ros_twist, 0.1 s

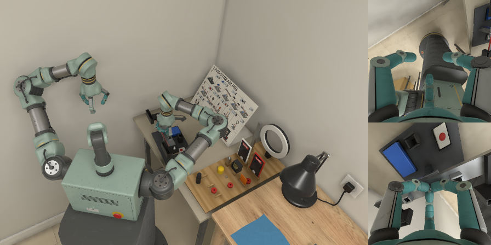R 469 -150 131, 0 0 -100, -91 42 0, 5, tips 0 -10 133, 10 6 133, -9 5 133. L 363 171 361, -1 0 -100, 69 -72 -1, 59, tips 0 38 139, 32 -19 139, -32 -19 139. Base. Camera -560 -343 1340, 68 7 -73, 16 -99 6

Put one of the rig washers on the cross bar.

right_twist: {linear: {x: 0.000, y: 0.000, z: 0.009}, angular: {x: -0.01, y: 0.02, z: -0.27}}
right_gripper: {position: 0.000}
right_thumb: {thumb_x: 0.000, thumb_y: 0.000, thumb_z: 0.000}
right_index: {index_x: 0.000, index_y: 0.000, index_z: 0.000}
right_middle: {middle_x: 0.000, middle_y: 0.000, middle_z: 0.000}
left_twist: {linear: {x: 0.000, y: 0.000, z: 0.000}, angular: {x: 0.00, y: 0.00, z: 0.00}}
left_gripper: {position: 0.059}
left_thumb: {thumb_x: 0.000, thumb_y: 0.000, thumb_z: 0.000}
left_index: {index_x: 0.000, index_y: 0.000, index_z: 0.000}
left_middle: {middle_x: 0.000, middle_y: 0.000, middle_z: 0.000}
cmd_vel: {linear: {x: 0.000, y: 0.000}, angular: {z: 0.00}}
